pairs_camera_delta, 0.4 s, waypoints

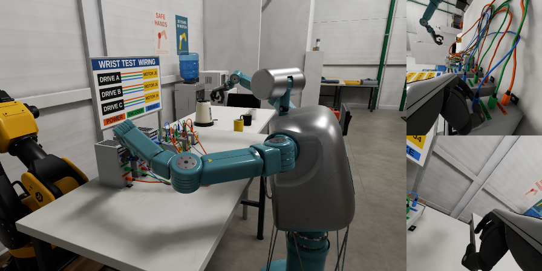R 84 -213 1688, -18 92 35, -70 -37 62, 16, tips 17 25 107, 17 68 108, 6 43 74. L -314 101 1066, -55 67 50, -44 27 -86, 3, tips 20 -34 106, 19 -58 108, 7 -45 62. Base. Camera 530, -2 -95 -30

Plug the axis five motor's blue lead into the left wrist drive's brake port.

R: position x=-1 y=+1 z=+1 thumb thumb_x=+0 thumb_y=+0 thumb_z=+0 index index_x=+0 index_y=+0 index_z=+0 middle middle_x=+0 middle_y=+1 middle_z=-1 | L: position x=-14 y=+0 z=+2 rotation rx=+0.2 ry=-0.5 rz=+0.2 grip=-3 thumb thumb_x=+2 thumb_y=-29 thumb_z=-21 index index_x=+6 index_y=+26 index_z=-20 middle middle_x=+0 middle_y=+0 middle_z=+1 | base forward=+0 left=+0 turn_left=+0.0
